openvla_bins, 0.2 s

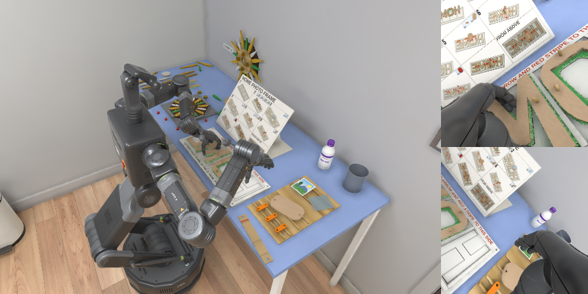R 142 103 1191, 0 76 65, 63 -51 59, 96, tips 15 -12 123, 21 106 124, 4 106 125, -13 107 122, -28 104 102. L -49 18 1553, 3 79 62, -86 33 -38, 63, tips 15 -5 125, 22 -85 126, 8 -83 125, -10 -43 56, -22 -42 51. Base. Camera 1068, 0 -75 -66

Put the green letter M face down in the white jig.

128 128 128 128 128 128 255 128 128 128 128 128 128 128 128 128 128 128 128 128 128 128 128 129 129 128 128 128 129 128 128 128 128 128 128 128 128 128 128 128 128 128 128 128 128 128 128
